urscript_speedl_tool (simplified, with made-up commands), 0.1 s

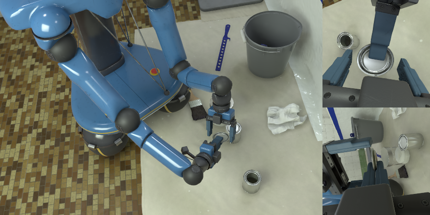R 94 1305 798, 50 30 81, 1 94 -35, 5. L 104 1300 819, -4 91 -42, -87 18 47, 88. Camera 1576, -9 80 60, 99 11 0

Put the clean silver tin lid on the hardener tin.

right: speedl(in_tool([0.036, -0.069, -0.047, 0.00, 0.00, 0.00]), a=5)
right: rq_move(255)
left: speedl(in_tool([0.064, -0.038, -0.056, 0.00, 0.65, -0.01]), a=5)
left: rq_move(15)
